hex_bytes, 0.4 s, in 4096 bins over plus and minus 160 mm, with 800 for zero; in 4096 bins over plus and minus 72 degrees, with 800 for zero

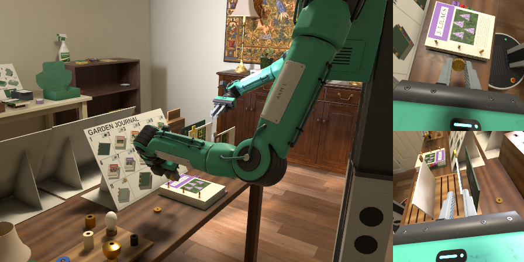R 108 416 1686, -49 44 -75, -83 3 56, 17. L -66 487 1084, 31 78 54, 87 1 -50, 24. Base. Camera 612, 1 29 96, 100 -3 0

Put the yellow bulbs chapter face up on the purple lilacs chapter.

70784181C8167D87C3D7F800800800800800800FEB800800800
